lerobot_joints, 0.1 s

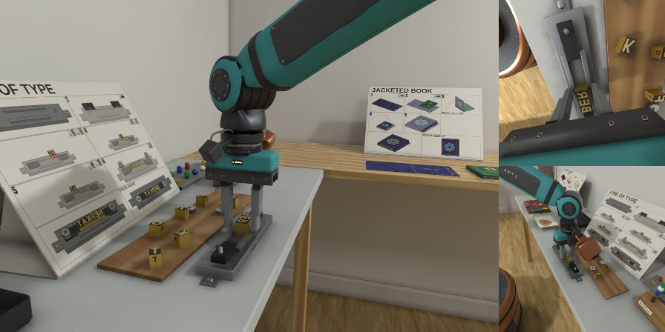R joints 26 -1 116 0 65 59, 558 -241 40, 0 0 -100, 100 10 0, 36. Camera 330 274 262, 38 -90 -22, -92 -39 1
{"j1.pos": 25.8, "j2.pos": -1.1, "j3.pos": 116.0, "j4.pos": -0.3, "j5.pos": 64.9, "j6.pos": 58.8, "grip.pos": 33}

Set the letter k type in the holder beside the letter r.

{"j1.pos": 24.5, "j2.pos": -1.2, "j3.pos": 113.9, "j4.pos": -0.2, "j5.pos": 67.1, "j6.pos": 51.7, "grip.pos": 33}
